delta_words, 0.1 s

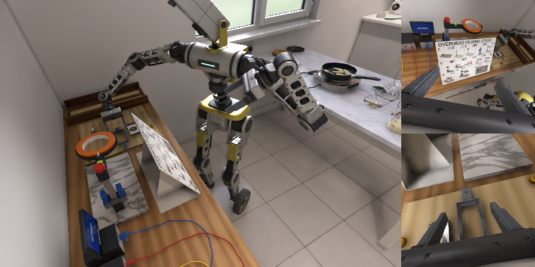R -523 768 993, 36 68 -64, -87 0 -48, 84. L 76 403 667, -80 59 9, 6 -8 100, 110. Base. Camera 849, -3 64 77, 100 5 0

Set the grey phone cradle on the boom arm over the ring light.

R right 1 down 9 away 2 tipaway 0 L right 0 B500500500
